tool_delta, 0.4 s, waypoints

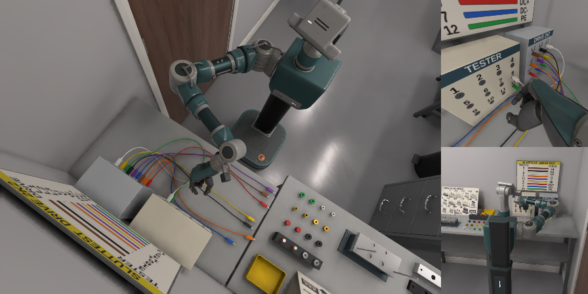R -18 864 88, 1 81 -59, -100 6 7, 9, tips 15 30 124, 15 64 125, 7 43 74, -10 40 66, -22 39 59. Base. Camera 1003, 6 95 29, 100 -6 0

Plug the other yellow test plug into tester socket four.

R499408531527499459499t500500500i500499500m500500500r500500500l500500500 B500500500
